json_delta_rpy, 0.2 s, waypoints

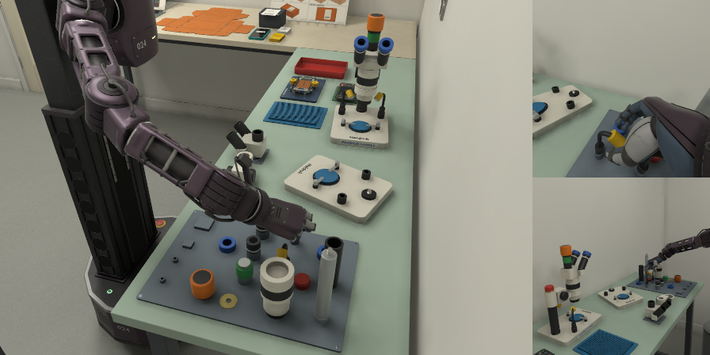R 606 -353 91, 0 58 -82, 100 -1 0, 34, tips 12 16 104, 20 63 106, 6 62 105, -8 34 56, -18 33 50. Base. Camera 732 -965 651, -23 78 -59, 96 28 0

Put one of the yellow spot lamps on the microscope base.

{"arm": {"position": {"x": -0.6, "y": 0.4, "z": -5.3}, "rotation": {"roll": -0.1, "pitch": -0.1, "yaw": 0.0}, "thumb": {"thumb_x": -0.1, "thumb_y": 0.1, "thumb_z": 0.0}, "index": {"index_x": 0.0, "index_y": -0.1, "index_z": 0.0}, "middle": {"middle_x": 0.0, "middle_y": -0.1, "middle_z": 0.0}, "ring": {"ring_x": 0.0, "ring_y": 0.0, "ring_z": 0.1}, "little": {"little_x": 0.2, "little_y": 0.0, "little_z": -0.2}}, "base": {"forward": 0.1, "left": -0.1, "turn_left": 0.0}}
